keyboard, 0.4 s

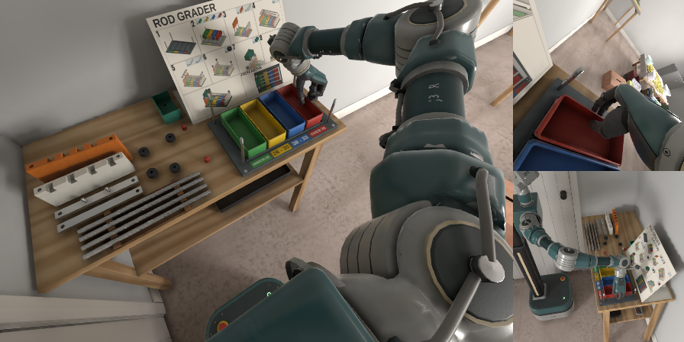R 165 523 595, 1 99 -17, 89 7 45, 13, tips 15 33 125, 24 61 125, 6 61 125, -10 41 62, -22 40 56. Base. Head -32 59. Camera 563, 0 86 52, 100 0 0

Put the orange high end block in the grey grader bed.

> r1 ring 0 0 2 little 1 -1 3
